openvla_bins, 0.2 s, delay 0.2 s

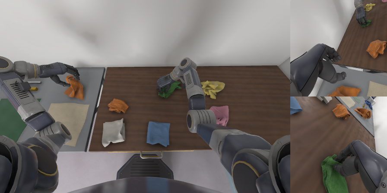R 115 -31 788, 0 54 84, -100 7 -4, 3, tips 15 33 124, 21 50 125, 5 51 127, -13 48 122, -28 49 109. L -371 -79 605, 19 39 90, -75 65 -12, 40, tips 15 -19 125, 21 -74 126, 4 -75 125, -12 -75 122, -28 -77 109. Base. Head 0 57. Camera 1470, 0 -54 -84

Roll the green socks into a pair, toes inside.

127 126 125 128 141 120 0 128 128 128 128 128 128 128 128 128 128 128 128 128 128 128 128 128 128 128 128 128 104 128 128 128 128 128 128 128 128 128 128 128 128 128 128 128 128 128 128 128 128
